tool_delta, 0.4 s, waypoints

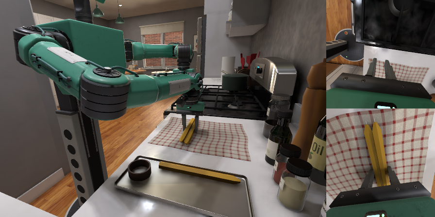R 108 300 636, 1 100 1, -93 1 38, 40. L 109 178 874, 0 100 1, 93 0 -37, 24. Base. Camera 320, -1 30 95, 100 4 0

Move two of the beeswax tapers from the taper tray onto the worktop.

R499502504500500500505 L500500500500500500500 B500500500
